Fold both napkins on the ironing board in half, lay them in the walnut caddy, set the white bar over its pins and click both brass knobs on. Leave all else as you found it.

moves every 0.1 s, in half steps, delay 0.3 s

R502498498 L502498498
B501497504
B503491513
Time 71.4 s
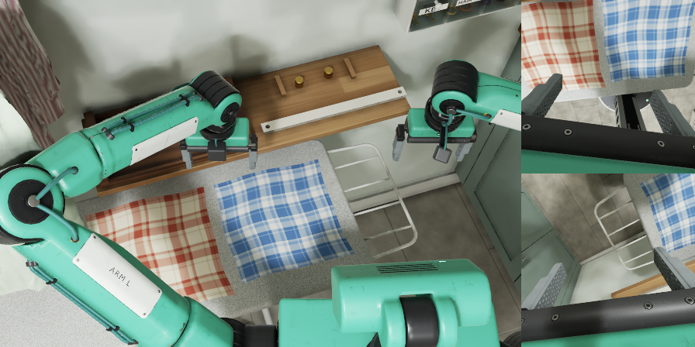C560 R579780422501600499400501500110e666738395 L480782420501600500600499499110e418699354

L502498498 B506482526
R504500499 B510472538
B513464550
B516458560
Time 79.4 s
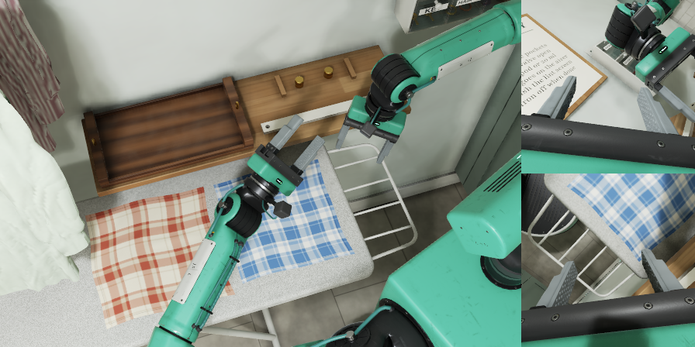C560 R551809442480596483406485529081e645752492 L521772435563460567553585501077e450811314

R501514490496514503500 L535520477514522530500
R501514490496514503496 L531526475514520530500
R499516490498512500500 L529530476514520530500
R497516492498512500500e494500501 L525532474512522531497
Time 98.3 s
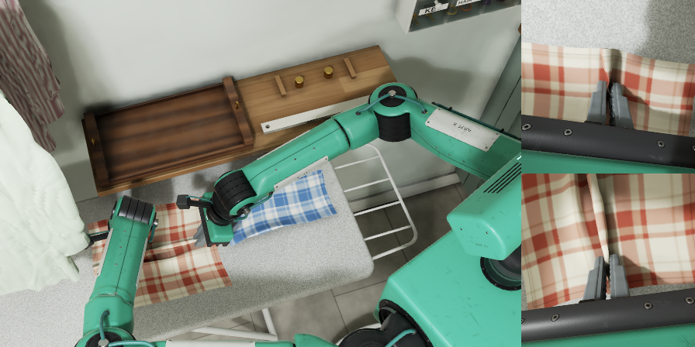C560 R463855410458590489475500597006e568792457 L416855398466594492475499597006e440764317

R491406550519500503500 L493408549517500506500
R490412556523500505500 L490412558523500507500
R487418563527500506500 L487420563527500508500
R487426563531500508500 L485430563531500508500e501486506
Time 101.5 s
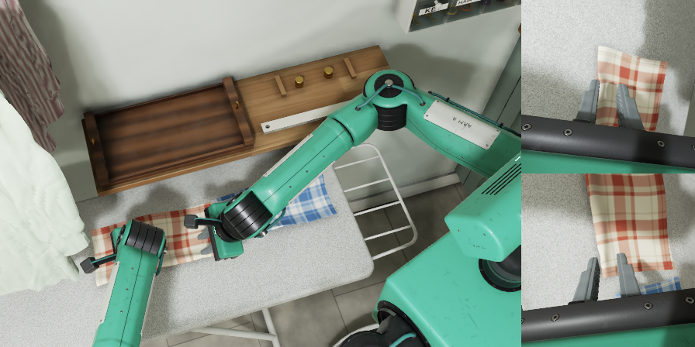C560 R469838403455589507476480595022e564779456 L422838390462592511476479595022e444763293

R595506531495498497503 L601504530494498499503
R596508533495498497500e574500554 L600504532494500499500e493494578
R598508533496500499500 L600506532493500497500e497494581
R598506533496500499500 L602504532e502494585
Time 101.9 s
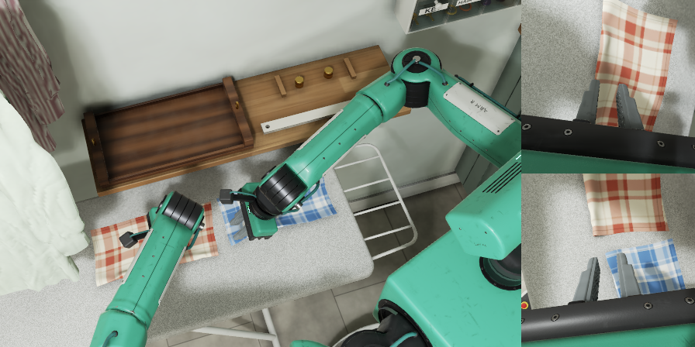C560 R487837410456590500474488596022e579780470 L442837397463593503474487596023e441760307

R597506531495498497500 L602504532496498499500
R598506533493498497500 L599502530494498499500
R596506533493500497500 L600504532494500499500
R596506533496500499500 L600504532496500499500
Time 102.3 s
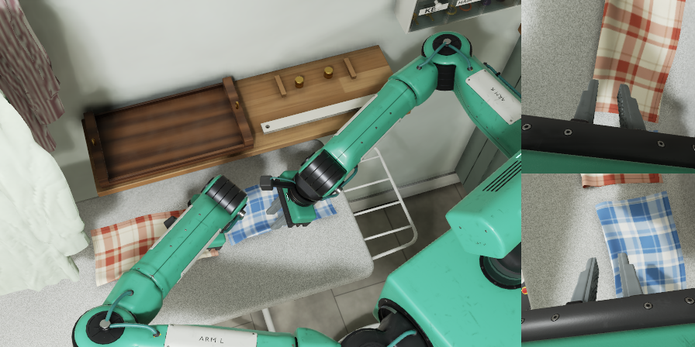C560 R507838417457590496474491596025e596780481 L463839405464593499474491596025e441759324

R589506530496500499500e594494525 L593504529496500499500
R559502518e561494514 L559500518496500499500
L523500505
hold
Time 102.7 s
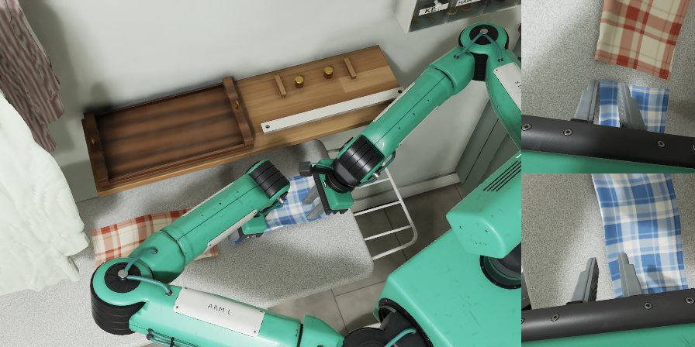C560 R527839424458590493473495596025e616781489 L484840411465594495473495596025e444760345

hold
L500498498
hold
R502516502 L502514502
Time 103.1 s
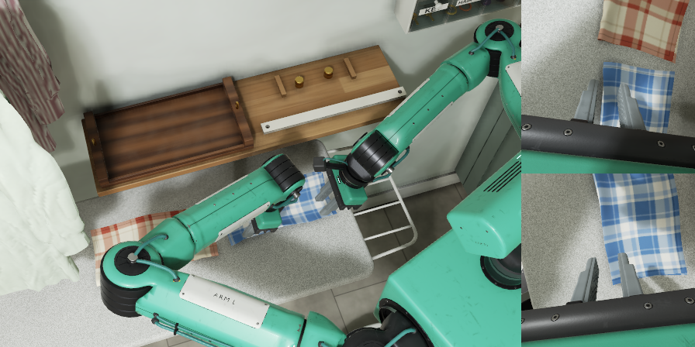C560 R532840425458591492473497596025e624781490 L489840413466594494473497596025e447761352

R503548504500498500500 L503544504
R501568506 L501562506
R501568508 L501562506502500498500
R503554506 L501550504
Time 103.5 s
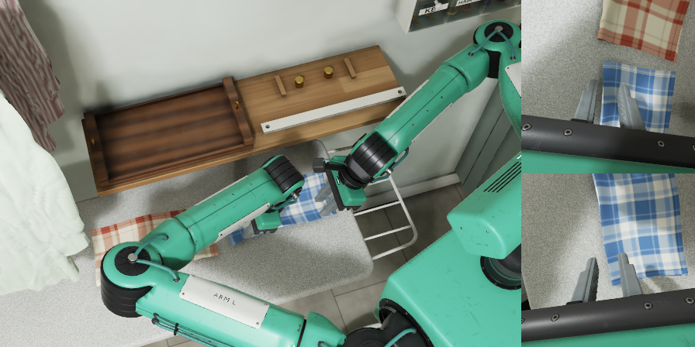C560 R532842425458591492473496596025e624781490 L489842413466594494473497596025e447762352

R504538501 L502534502
R502520500 L504518499
L502512500
R502510500 L502508500
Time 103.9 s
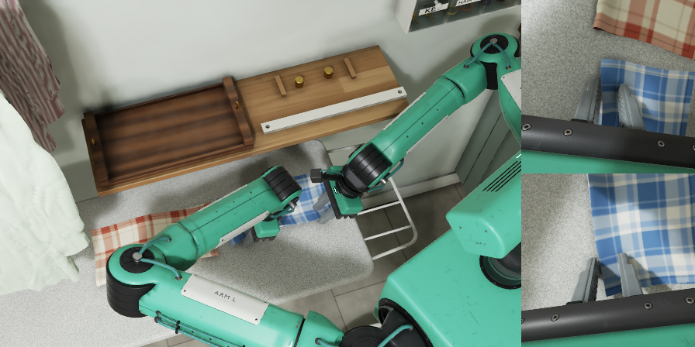C560 R532855427458591491472497596025e626790489 L489855414467594494473497596025e447769355

R502508500 L502506500
R500506502500500498495 L500504502500500500495
R499504506 L499502506
R499502508500500498495 L498502512500500498495
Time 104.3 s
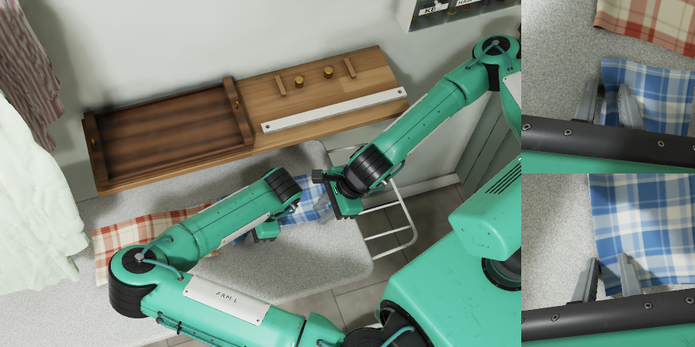C560 R532855427458590491472496596025e627791489 L489855415466594494473496596025e448770355

R498502512 L498502512500500498495
R499502510500500498495 L497500510
L499500504500500500495
R500502502500502500497
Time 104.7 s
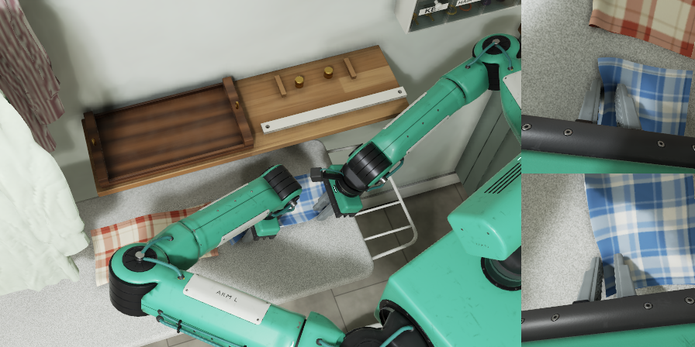C560 R532855428458590491472496596015e627790489 L489855416466594494473496596015e448770356

L500502500500500500497
R500502500500500500497
L500502500500500500497
hold
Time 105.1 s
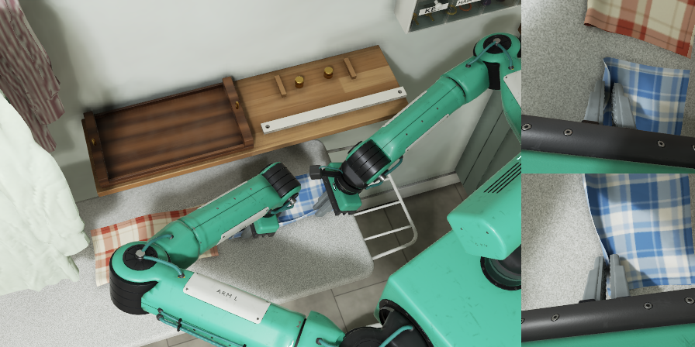C560 R532855429458591491472496596006e627790489 L488855417466594494473496596006e448770356

hold
R495466519502502500500 L497466519504500501500
R489430538506502501500 L491432538508500503500
R488408544508500503500e506434511 L488412546508500503504
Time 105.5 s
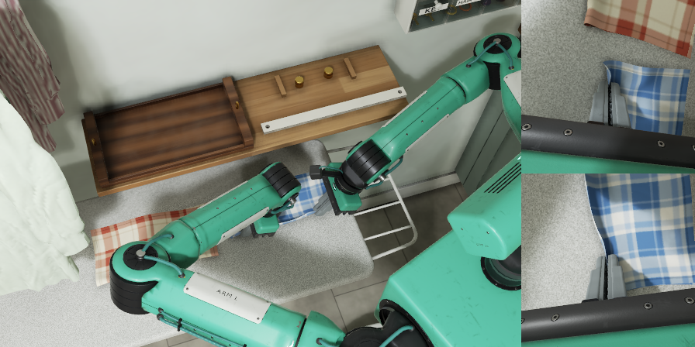C560 R532855429458591491472496596002e627790489 L488855417466594494473497596002e448770357

R490408542508500503500 L490410544508500503500
R488406544510500503500 L490406546510500503500
R486404546510500503500 L488406546511500505500
R482402547512500502500 L483404549511500505500
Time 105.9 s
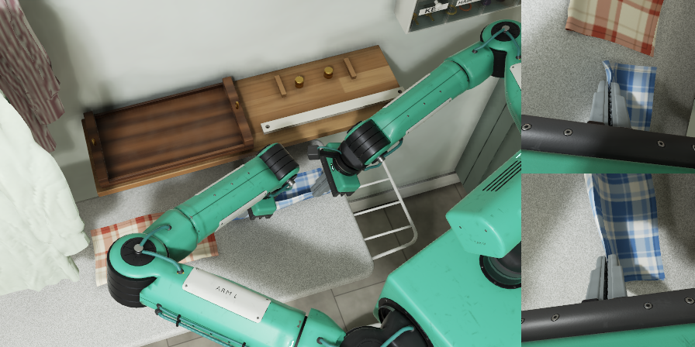C560 R529841437457590495473492596002e629782491 L486841425465594498473492596002e448764357

R478404544513500504500e496440501 L478406544513500504500e507478505
R458410528513500504500e471444496 L458412528513498504500e497456476
R435420509510500503500e442454490 L437422509512498502500
R418434490510498503500e417462482 L418434492510498503500
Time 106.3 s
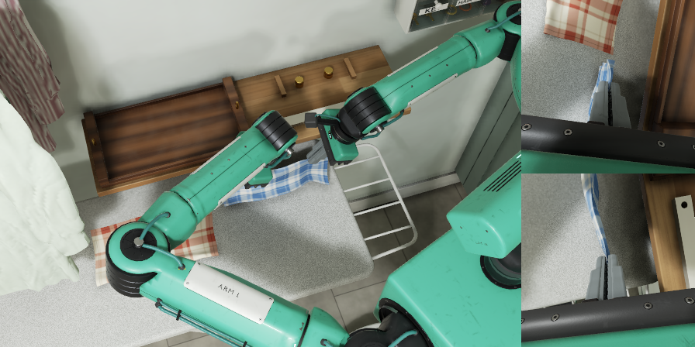C560 R526821447456590503473484595002e630769492 L483821435463593506473483595002e449755358

R406448479508498503500e410468477 L408448477508498503500
R404452475508498503500 L403454473508498503500
R406452477508498503500 L406454475508498503500
R408452477509498505500 L408452475507498503500
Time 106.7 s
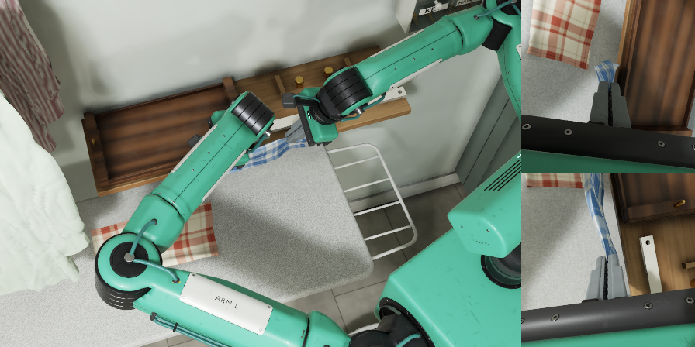C560 R511806449454588509473476593002e620758490 L469806437461591512472475593002e448747350

R408454477509500505500 L409452475507498503500
R408452477508500503500 L408452477508498503500
R414456478507498503500 L414454478508498503500
R448470487505498503500 L447470485
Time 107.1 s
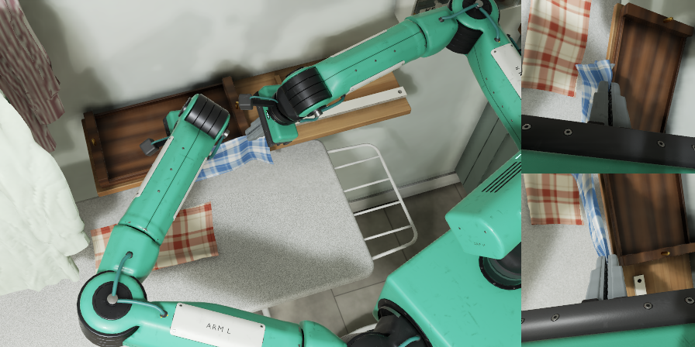C560 R490796445452587513472470591002e600752483 L448796431459590517471470591002e444746334

R483488496 L485488494
hold
hold
hold
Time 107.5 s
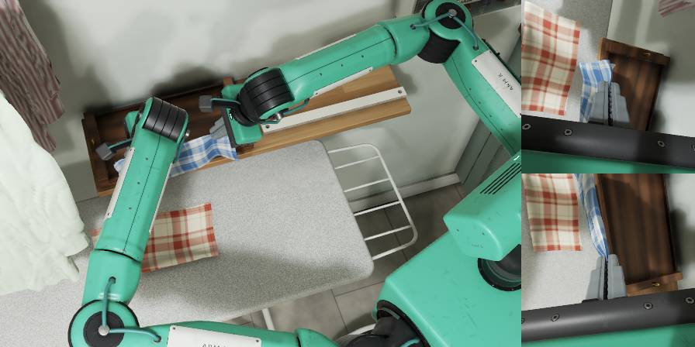C560 R475789441452586517471467590002e585748474 L432789427458589521471466589002e443746324

hold
hold
R504498497 L502500498
R504498499
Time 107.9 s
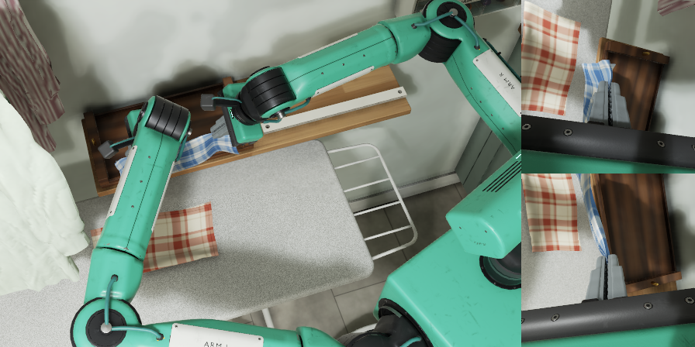C560 R475789441451586516472466590002e585748474 L433789428458588520471466589002e443746324

hold
hold
hold
hold
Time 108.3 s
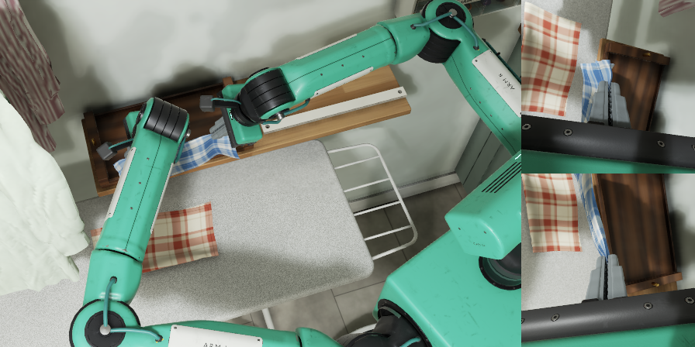C560 R475789441451586517472466590002e585748474 L433789427458588520471466589002e443746324

hold
hold
hold
hold
